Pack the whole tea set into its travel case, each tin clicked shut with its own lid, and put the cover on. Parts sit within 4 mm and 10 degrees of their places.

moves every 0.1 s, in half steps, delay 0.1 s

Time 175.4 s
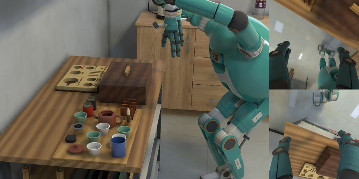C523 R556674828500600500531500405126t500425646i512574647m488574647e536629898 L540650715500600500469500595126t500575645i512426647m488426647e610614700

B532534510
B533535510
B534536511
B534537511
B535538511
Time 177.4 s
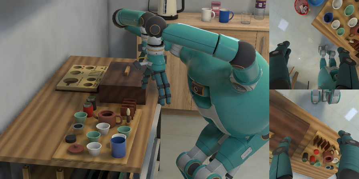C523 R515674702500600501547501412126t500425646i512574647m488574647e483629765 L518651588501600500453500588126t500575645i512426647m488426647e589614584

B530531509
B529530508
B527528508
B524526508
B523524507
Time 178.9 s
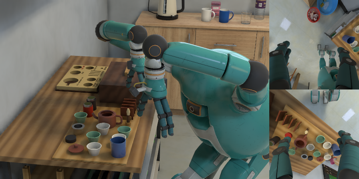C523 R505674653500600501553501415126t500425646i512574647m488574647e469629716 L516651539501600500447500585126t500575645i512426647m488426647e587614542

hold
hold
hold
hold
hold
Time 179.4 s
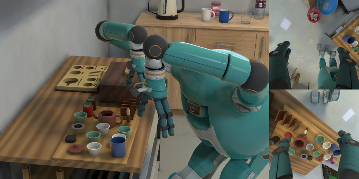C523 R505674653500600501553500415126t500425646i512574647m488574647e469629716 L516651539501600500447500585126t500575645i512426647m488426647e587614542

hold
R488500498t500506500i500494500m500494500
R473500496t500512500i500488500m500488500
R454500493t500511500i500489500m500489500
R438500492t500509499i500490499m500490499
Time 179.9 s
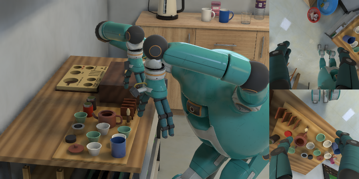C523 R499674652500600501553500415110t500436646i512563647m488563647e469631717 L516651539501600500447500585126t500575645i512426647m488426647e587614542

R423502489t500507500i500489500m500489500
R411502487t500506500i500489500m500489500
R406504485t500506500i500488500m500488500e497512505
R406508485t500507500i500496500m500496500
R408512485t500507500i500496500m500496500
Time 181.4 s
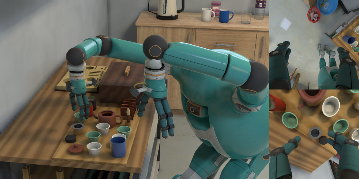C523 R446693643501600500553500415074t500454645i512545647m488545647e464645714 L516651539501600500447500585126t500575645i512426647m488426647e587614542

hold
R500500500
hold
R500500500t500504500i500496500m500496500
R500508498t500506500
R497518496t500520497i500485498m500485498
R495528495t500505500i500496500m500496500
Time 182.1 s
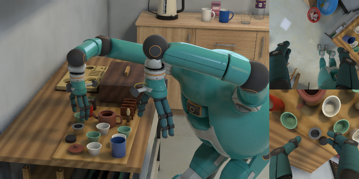C523 R446695642500600500553500415069t500457645i512542647m488542647e464646714 L516651539501600500447500585126t500575645i512426647m488426647e587614542

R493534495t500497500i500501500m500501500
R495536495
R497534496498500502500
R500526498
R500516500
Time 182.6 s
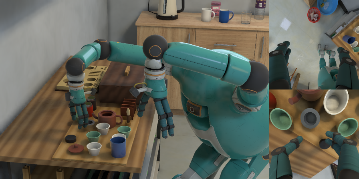C523 R445703641500600500553500415063t500459645i512539647m488539647e463650713 L516651539501600500447500585126t500575645i512426647m488426647e587614542

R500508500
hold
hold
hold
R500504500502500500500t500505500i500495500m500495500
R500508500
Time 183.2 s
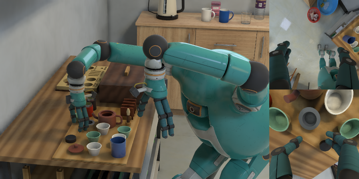C523 R445706641499600499553500415064t500459645i512540646m488540646e463651714 L516651539501600500447500585126t500575645i512426647m488426647e587614542

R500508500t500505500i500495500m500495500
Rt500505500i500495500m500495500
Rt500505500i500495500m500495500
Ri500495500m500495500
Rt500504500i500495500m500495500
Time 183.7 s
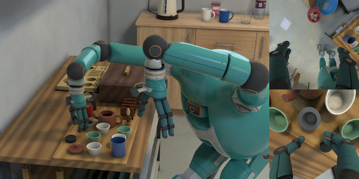C523 R445707641500600500553501415050t500466645i512533647m488533647e463651713 L516651539501600500447500585126t500575645i512426647m488426647e587614542

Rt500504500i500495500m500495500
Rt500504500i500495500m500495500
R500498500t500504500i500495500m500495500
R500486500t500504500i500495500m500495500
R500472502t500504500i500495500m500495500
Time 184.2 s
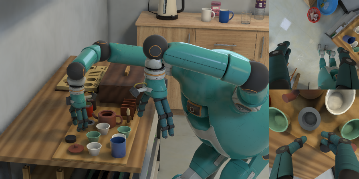C523 R445707641500600500553501415036t500472645i512525647m488525647e463651713 L516651539501600500447500585126t500575645i512426647m488426647e587614542

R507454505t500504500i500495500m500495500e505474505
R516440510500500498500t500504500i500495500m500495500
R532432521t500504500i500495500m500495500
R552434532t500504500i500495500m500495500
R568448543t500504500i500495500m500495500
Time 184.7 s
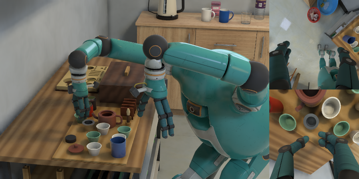C523 R449694644500600500553500415024t500478645i512519647m488519647e464645716 L516651539501600500447500585126t500575645i512426647m488426647e587614542

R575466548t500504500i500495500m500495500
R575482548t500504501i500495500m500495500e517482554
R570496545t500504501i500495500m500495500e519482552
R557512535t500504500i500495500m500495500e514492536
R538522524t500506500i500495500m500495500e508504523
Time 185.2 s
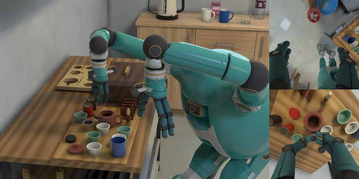C523 R468685656500600500553500415011t500484646i512511647m488511647e469640730 L516651539500600500447500585126t500575645i512426647m488426647e587614542

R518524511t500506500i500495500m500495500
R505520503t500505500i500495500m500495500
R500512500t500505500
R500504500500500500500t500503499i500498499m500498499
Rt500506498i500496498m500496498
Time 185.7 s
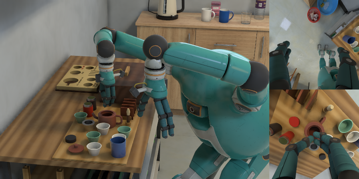C523 R473691660500600500553500415000t500492646i512504647m488504647e470641733 L516651539501600500447500585126t500575645i512426647m488426647e587614542

Rt500508496i500493497m500493497
Ri500494498m500494498
R493500495500504500500t500496499i500505500m500505500
R482500491500508500500t500477502i500525502m500525502
R471500487500514500500t500467501i500533501m500533501
R463502482500518500500t500468501i500534500m500534500
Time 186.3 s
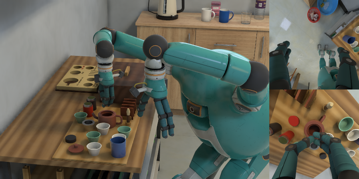C523 R472690659500600500550500414003t500488645i512509646m488509646e469641732 L516651539501600500447500585126t500575645i512426647m488426647e587614542

R454506477500524500500
R447512472500528500500i500511499m500511499
R451520476500526502500
R458528481498524502500
R471530487498520500500
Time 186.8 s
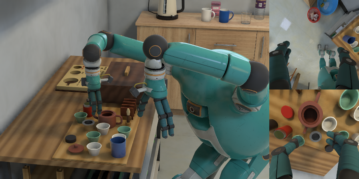C523 R459693652500600501530500405068t500457646i512542647m488542647e467644726 L516651539501600500447500585126t500575645i512426647m488426647e587614542

R485530492500516500500
R495524497500510502500
R500514498498506502500
R500506500498504500500
hold
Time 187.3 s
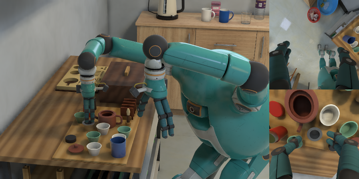C523 R455700650500600500517500401068t500457646i512542647m488542647e466647724 L516651539501600500447500585126t500575645i512426647m488426647e587614542

hold
hold
R500490500500502500500t500497500i500503500m500503500
R500482500500508500500
R500484500500524500500e501488496
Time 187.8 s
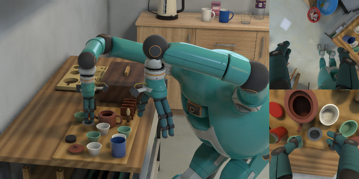C523 R455698650500600500514500401072t500455646i512544647m488544647e466646724 L516651539501600500447500585126t500575645i512426647m488426647e587614542

R502492500500538500500e502488498
R500496500500552500500e502490500
R500498500500560500500
R500496500500562500500
R500496500500564500500
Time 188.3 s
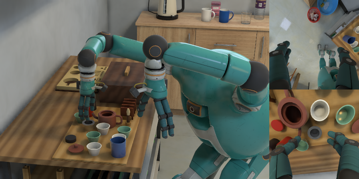C523 R455697650500600500471500404074t500454646i512545647m488545647e466644724 L516651539501600500447500585126t500575645i512426647m488426647e587614542

R500498500500564500500
R500498500500564500500
R500498500500562500500
R500498498500562500500e502490500
R500498498500564500500
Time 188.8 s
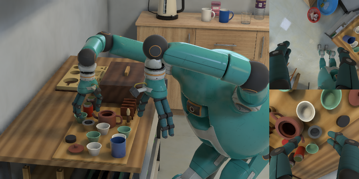C523 R455696650500600501422500438074t500454646i512545647m488545647e466644723 L516651539501600500447500585126t500575645i512426647m488426647e587614542

R500498498498564500500
R500500498500562500500
R500500498500564500500
R500500498500564500500
R500502500498562500500e502492500
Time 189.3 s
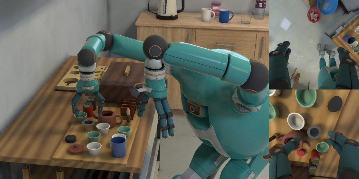C523 R455696649500600501400500500074t500454646i512545647m488545647e466642722 L516651539501600500447500585126t500575645i512426647m488426647e587614542

R500502500498562500500
R500500500500564500500
R500502500500564500500
R500504498500562500500
R500502500500558500500
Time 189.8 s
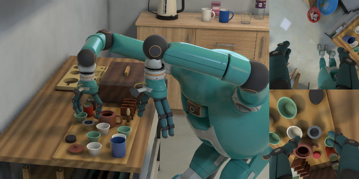C523 R455697649500600501417499556074t500454646i512545647m488545647e466641722 L516651539501600500447500585126t500575645i512426647m488426647e587614542

R500502500498554500500e502492502
R500502500498546500500
R500500500500536500500
R500500500500524500500
R500500500500514500500
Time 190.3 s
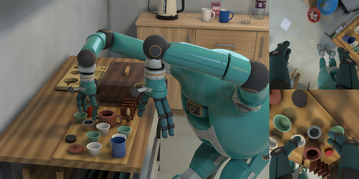C523 R455697649500600500443500582074t500454646i512545647m488545647e467640723 L516651539501600500447500585126t500575645i512426647m488426647e587614542

R500502500500506500500
hold
R500500500
hold
R500502500t500504500i500496500m500496500
R500516500t500505500i500495500m500495500
R498532500i500495500m500495500
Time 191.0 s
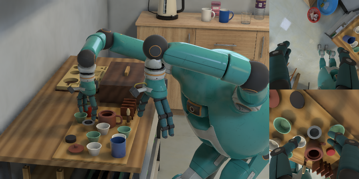C523 R455698649500600500447500585071t500456646i512543647m488543647e467641723 L516651539501600500447500585126t500575645i512426647m488426647e587614542

R498538500t500505500i500495500m500495500
R500538500t500505500i500495500m500495500
R500530500t500505500i500495500m500495500
R500520500t500505500i500495500m500495500
R500510500t500505500i500495500m500495500
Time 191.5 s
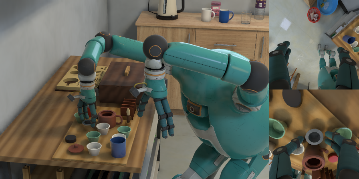C523 R455706649500600501447500585057t500462646i512537647m488537647e466644723 L516651539501600500447500585126t500575645i512426647m488426647e587614542

Rt500505500i500495500m500495500
Rt500505500i500495500m500495500
Rt500506500i500495500m500495500
Rt500501500i500500499m500495500
Rt500504499i500498500m500498500
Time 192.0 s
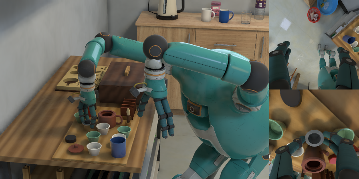C523 R455707649500600500447500585046t500468646i512531647m488531647e466645723 L516651539501600500447500585126t500575645i512426647m488426647e587614542

Rt500507498i500495499m500496499
R500498500t500511497i500492499m500494498
R500486500
R502468500500498500500m500493499
R504448499500488500500t500509498i500493499
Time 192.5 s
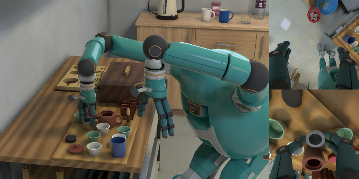C523 R455705649500600500447500585037t500474644i512528646m488528646e466644723 L516651539501600500447500585126t500575645i512426647m488426647e587614542

R509432505500474500500t500506499i500493499m500494499e509468507
R527420514500460500500
R549420524500450500500t500506499m500494499
R564446534500450500500t500507499
R571476537500452500500
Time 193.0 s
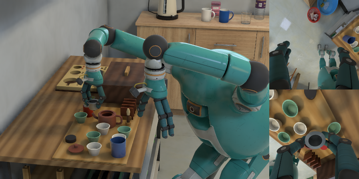C523 R463686653499600500422500563034t500475645i512526646m488525646e468637726 L516651539501600500447500585126t500575645i512426647m488426647e587614542

R558508531502460500500
R537530518502470498500
R517532507500480498500
R506524501500488500500
R500512500500494500500
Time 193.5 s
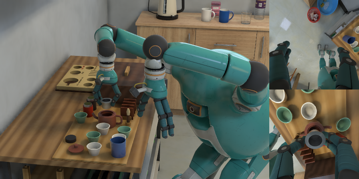C523 R474691659500600500407500536033t500475645i512526646m488525646e471638733 L516651539501600500447500585126t500575645i512426647m488426647e587614542

hold
hold
R500500500
hold
R502506500502500500500
R502514500502500502500
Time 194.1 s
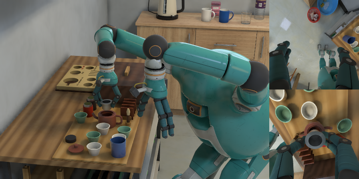C523 R474691659500600500406500535033t500475645i512526646m488525646e471638734 L516651539501600500447500585126t500575645i512426647m488426647e587614542

R502520500505500503500
R502522500505500503500
R500522500505500503500
R500520500503500504500
R500514500503500504500
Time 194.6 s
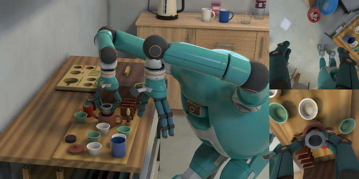C523 R474697659497600504406496535033t500475645i512526646m488525646e469639731 L516651539501600500447500585126t500575645i512426647m488426647e587614542

R500510500
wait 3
Rt500503499i500497499m500497499
Rt500499500i500499500m500499500
Rt500498500i500502500m500502500
Rt500497500i500503500m500503500
Rt500497500i500504500m500504500
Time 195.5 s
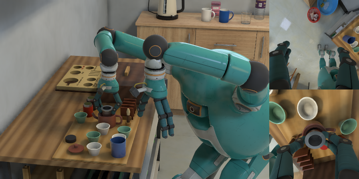C523 R474698659496600505406495535036t500473645i512528646m488527646e469640731 L516651539501600500447500585126t500575645i512426647m488426647e587614542

Rt500491500i500508500m500508500
Rt500485500i500510500m500510500
Rt500485500
Rt500493500i500504500
Rt500499500
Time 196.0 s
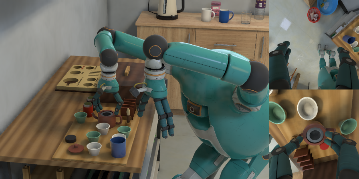C523 R474698659496600505406495535062t500458645i512538646m488537646e469640731 L516651539501600500447500585126t500575645i512426647m488426647e587614542

Rt500502500
hold
R500498500
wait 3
R500498500
hold
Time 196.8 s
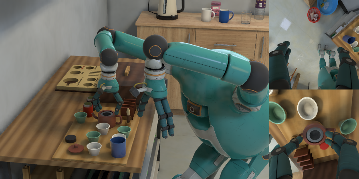C523 R474698659496600505406494535062t500459645i512538646m488538646e469640731 L516651539501600500447500585126t500575645i512426647m488426647e587614542

R500498500
R500496500
R500488500
R500476500e504486499
R499462496500498500500e505478495
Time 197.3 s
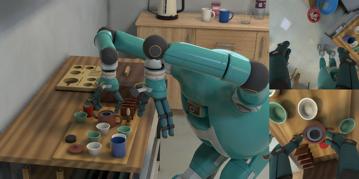C523 R474696659496600505406494535062t500459645i512538646m488538646e469640731 L516651539501600500447500585126t500575645i512426647m488426647e587614542

R494448487500492500500
R482450464500482498500
R467466435500472498500
R457484412498466498500
R454496406498466498500
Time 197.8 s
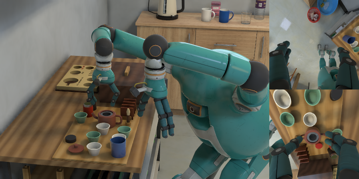C523 R469685649496600503402496519062t500459645i512538646m488538646e468636723 L516651539501600500447500585126t500575645i512426647m488426647e587614542

R452502407498466498500
R452508409498466498500
R452514409498466500500e501508409
R454520408500464500500
R457528414500466500500
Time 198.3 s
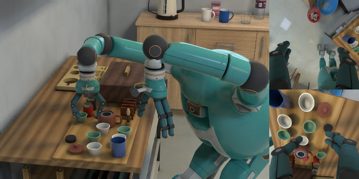C523 R455687620498600501401499483062t500459645i512538646m488538646e466639692 L516651539501600500447500585126t500575645i512426647m488426647e587614542

R461540425498470498500
R468548444498474498500
R480550467498478500500
R491544483498484500500
R497530492498490500500
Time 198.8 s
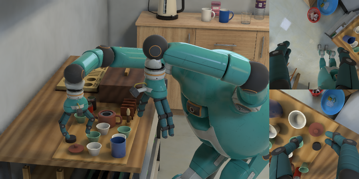C523 R448698607500600500407500462062t500459645i512538646m488538646e469646679 L516651539501600500447500585126t500575645i512426647m488426647e587614542

R498516498500494502500
hold
R500502500500500500500
hold
hold
R500504500t500505500i500495500m500495500
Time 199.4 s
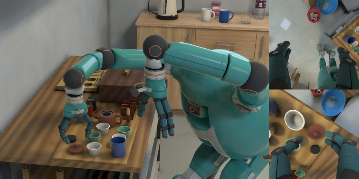C523 R448701607500600500409500459062t500459645i512538646m488538646e468648678 L516651539501600500447500585126t500575645i512426647m488426647e587614542

R500508500
R500512500t500505500i500495500
R500514500t500505500i500495500m500495500
R500514500t500505500i500495500m500495500
R500514500t500505500i500495500
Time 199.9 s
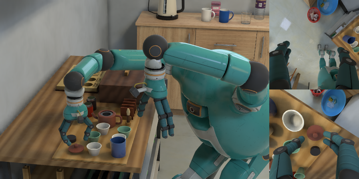C523 R448704607500600500409500459049t500466645i512532646m488532646e468650678 L516651539501600500447500585126t500575645i512426647m488426647e587614542

R500514500t500504500i500495500m500496500
R500512500t500504500i500495500m500496500
R500510500t500504500i500495500m500496500
R500510500t500504500i500495500m500496500
R500510500t500504500i500495500m500496500
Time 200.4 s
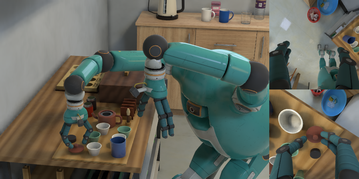C523 R448707607500600500409500459036t500472645i512525646m488526646e468651678 L516651539501600500447500585126t500575645i512426647m488426647e587614542

R500508500t500504500i500495500m500496500
Rt500504500i500495500m500496500
R500502500t500504500i500495500m500496500
Rt500504500i500495500m500496500
Rt500504500i500495500m500496500
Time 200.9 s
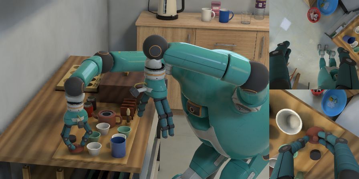C523 R448709606500600500409500459024t500478645i512518646m488520646e468652678 L516651539501600500447500585126t500575645i512426647m488426647e587614542

Rt500504500i500495500m500496500
Rt500504500i500495500m500496500
Rt500504500i500495500m500496500
R500500500t500504500i500495500m500496500
R500488502t500504500i500495500m500496500e501490504
